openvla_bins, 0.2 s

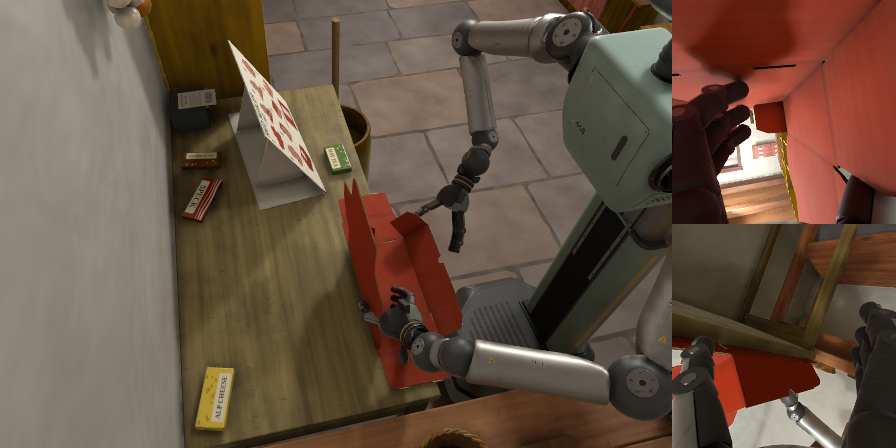R 272 26 1450, -51 86 -4, 85 52 12, 126, tips 0 -77 144, 23 74 146, 0 74 146, -23 74 146. L 104 183 1219, -35 -28 89, -94 11 -33, 64, tips 0 42 145, 23 -40 147, 0 -40 146, -23 -40 146. Base. Camera 1961, 1 -61 -79

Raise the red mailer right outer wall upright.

127 129 130 128 128 129 255 128 128 128 128 128 128 128 128 128 128 128 128 128 128 128 128 128 128 126 128 128 128 128 128 128 128 128 128 128 128 128 128 128 128
